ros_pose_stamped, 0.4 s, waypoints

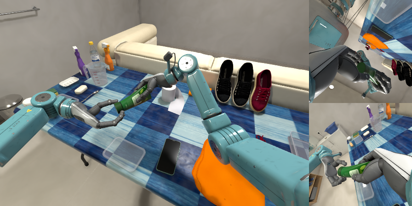R 569 -95 990, -42 81 -40, 89 27 -38, 21, tips 17 25 125, 21 62 126, 4 59 125. L 543 -21 982, 20 -98 6, 92 21 33, 40, tips 15 -17 125, 21 -73 126, 5 -72 125. Head -19 41. Camera 167 -27 1321, 71 -25 -66, -33 -95 0
right_pose: {position: {x: 0.5689, y: -0.0946, z: 0.9899}, orientation: {x: -0.579, y: -0.606, z: -0.179, w: 0.516}}
right_gripper: {position: 0.0213}
right_thumb: {thumb_x: 0.0169, thumb_y: 0.0245, thumb_z: 0.1246}
right_index: {index_x: 0.0207, index_y: 0.0622, index_z: 0.1262}
right_middle: {middle_x: 0.0039, middle_y: 0.0594, middle_z: 0.1251}
left_pose: {position: {x: 0.5432, y: -0.0205, z: 0.9822}, orientation: {x: 0.516, y: 0.452, z: -0.357, w: 0.633}}
left_gripper: {position: 0.0403}
left_thumb: {thumb_x: 0.0155, thumb_y: -0.0172, thumb_z: 0.1246}
left_index: {index_x: 0.0210, index_y: -0.0733, index_z: 0.1256}
left_middle: {middle_x: 0.0046, middle_y: -0.0716, middle_z: 0.1254}
head: {pan: -0.333, tilt: 0.722}

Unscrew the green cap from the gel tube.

right_pose: {position: {x: 0.5689, y: -0.0946, z: 0.9901}, orientation: {x: -0.579, y: -0.606, z: -0.179, w: 0.516}}
right_gripper: {position: 0.0067}
right_thumb: {thumb_x: 0.0190, thumb_y: 0.0475, thumb_z: 0.1176}
right_index: {index_x: 0.0200, index_y: 0.0447, index_z: 0.1201}
right_middle: {middle_x: 0.0043, middle_y: 0.0540, middle_z: 0.1228}
left_pose: {position: {x: 0.5431, y: -0.0203, z: 0.9822}, orientation: {x: 0.516, y: 0.453, z: -0.357, w: 0.633}}
left_gripper: {position: 0.0202}
left_thumb: {thumb_x: 0.0150, thumb_y: -0.0221, thumb_z: 0.1242}
left_index: {index_x: 0.0210, index_y: -0.0645, index_z: 0.1252}
left_middle: {middle_x: 0.0036, middle_y: -0.0679, middle_z: 0.1255}
